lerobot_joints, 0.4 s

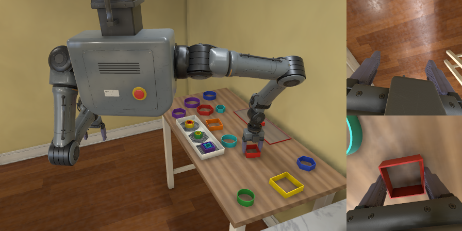R joints 55 79 -105 95 -41 -11 -86, 291 -508 888, 0 0 -100, 16 -99 0, 71. L joints -33 2 6 132 27 -100 -30, 231 317 971, 0 0 -100, 0 -100 0, 94. Torso joints 609. Base. Camera -834 -284 1753, 85 14 -51, 13 -99 -5
{"right_j1.pos": 55.1, "right_j2.pos": 78.5, "right_j3.pos": -105.2, "right_j4.pos": 95.4, "right_j5.pos": -40.9, "right_j6.pos": -10.9, "right_j7.pos": -86.2, "right_grip.pos": 76, "left_j1.pos": -33.1, "left_j2.pos": 1.7, "left_j3.pos": 5.8, "left_j4.pos": 132.2, "left_j5.pos": 26.6, "left_j6.pos": -100.4, "left_j7.pos": -30.2, "left_grip.pos": 100, "t1.pos": 608.6, "forward.pos": 0.0, "left.pos": 0.0, "turn_left.pos": 0.0}

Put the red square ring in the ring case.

{"right_j1.pos": 60.0, "right_j2.pos": 84.3, "right_j3.pos": -100.2, "right_j4.pos": 107.4, "right_j5.pos": -52.1, "right_j6.pos": -14.0, "right_j7.pos": -82.5, "right_grip.pos": 72, "left_j1.pos": -33.1, "left_j2.pos": 1.8, "left_j3.pos": 5.9, "left_j4.pos": 132.2, "left_j5.pos": 26.6, "left_j6.pos": -100.5, "left_j7.pos": -30.3, "left_grip.pos": 100, "t1.pos": 608.5, "forward.pos": 0.1, "left.pos": -0.1, "turn_left.pos": 0.0}
